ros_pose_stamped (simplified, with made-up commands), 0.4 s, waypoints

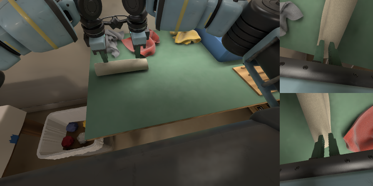R 618 -88 79, 10 0 -100, 100 -2 10, 12. L 619 58 79, 10 0 -99, -99 0 -10, 12. Base. Head -12 58. Camera 212 -14 394, 52 -11 -85, -21 -98 0
right_pose: {position: {x: 0.6176, y: -0.0883, z: 0.0795}, orientation: {x: 0.712, y: 0.700, z: 0.035, w: 0.035}}
right_gripper: {position: 0.0119}
left_pose: {position: {x: 0.6193, y: 0.0583, z: 0.0787}, orientation: {x: -0.705, y: 0.708, z: -0.035, w: 0.038}}
left_gripper: {position: 0.0123}
base: {forward: 0.0000, left: 0.0000, turn_left: 0.000}
head: {pan: -0.210, tilt: 1.011}

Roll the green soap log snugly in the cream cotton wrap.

right_pose: {position: {x: 0.5897, y: -0.0885, z: 0.0724}, orientation: {x: 0.712, y: 0.700, z: 0.044, w: 0.043}}
left_pose: {position: {x: 0.5925, y: 0.0584, z: 0.0720}, orientation: {x: -0.703, y: 0.708, z: -0.040, w: 0.045}}
base: {forward: 0.0000, left: -0.0001, turn_left: 0.000}
head: {pan: -0.209, tilt: 1.010}
